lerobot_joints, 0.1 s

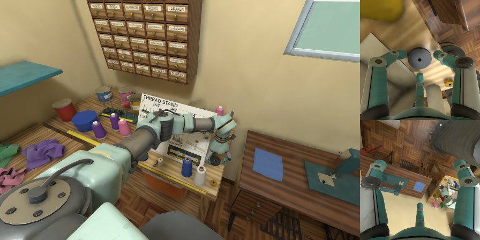R joints 155 56 -114 102 -110 149 76, 336 -339 1404, 0 0 -100, 0 100 0, 142, tips 0 -82 147, 71 41 147, -71 41 147. L joints 68 22 -85 65 -135 93 -70, 584 157 878, 0 0 -100, 8 -100 0, 65, tips 0 40 147, 35 -20 147, -35 -20 146. Torso joints 489. Base. Camera 96 47 1534, 63 43 -65, 57 -82 0
{"right_j1.pos": 155.3, "right_j2.pos": 56.0, "right_j3.pos": -114.3, "right_j4.pos": 102.3, "right_j5.pos": -110.0, "right_j6.pos": 149.3, "right_j7.pos": 76.0, "right_grip.pos": 100, "right_thumb_x.pos": 0.0, "right_thumb_y.pos": -81.8, "right_thumb_z.pos": 146.7, "right_index_x.pos": 70.7, "right_index_y.pos": 40.8, "right_index_z.pos": 146.7, "right_middle_x.pos": -70.7, "right_middle_y.pos": 40.8, "right_middle_z.pos": 146.7, "left_j1.pos": 67.7, "left_j2.pos": 21.7, "left_j3.pos": -85.3, "left_j4.pos": 64.5, "left_j5.pos": -135.4, "left_j6.pos": 93.1, "left_j7.pos": -69.6, "left_grip.pos": 46, "left_thumb_x.pos": 0.0, "left_thumb_y.pos": 40.3, "left_thumb_z.pos": 146.8, "left_index_x.pos": 35.2, "left_index_y.pos": -20.0, "left_index_z.pos": 146.9, "left_middle_x.pos": -34.8, "left_middle_y.pos": -20.2, "left_middle_z.pos": 146.5, "t1.pos": 488.8, "forward.pos": 0.0, "left.pos": 0.0, "turn_left.pos": 0.0}

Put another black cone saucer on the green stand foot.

{"right_j1.pos": 155.3, "right_j2.pos": 56.0, "right_j3.pos": -114.3, "right_j4.pos": 102.3, "right_j5.pos": -110.0, "right_j6.pos": 149.3, "right_j7.pos": 76.0, "right_grip.pos": 100, "right_thumb_x.pos": 0.0, "right_thumb_y.pos": -81.8, "right_thumb_z.pos": 146.7, "right_index_x.pos": 70.7, "right_index_y.pos": 40.8, "right_index_z.pos": 146.8, "right_middle_x.pos": -70.7, "right_middle_y.pos": 40.8, "right_middle_z.pos": 146.8, "left_j1.pos": 67.1, "left_j2.pos": 21.3, "left_j3.pos": -85.3, "left_j4.pos": 63.5, "left_j5.pos": -135.4, "left_j6.pos": 92.1, "left_j7.pos": -69.8, "left_grip.pos": 46, "left_thumb_x.pos": 0.0, "left_thumb_y.pos": 40.3, "left_thumb_z.pos": 146.8, "left_index_x.pos": 35.2, "left_index_y.pos": -20.6, "left_index_z.pos": 147.0, "left_middle_x.pos": -34.6, "left_middle_y.pos": -20.1, "left_middle_z.pos": 147.0, "t1.pos": 488.8, "forward.pos": 0.0, "left.pos": -0.1, "turn_left.pos": 0.0}
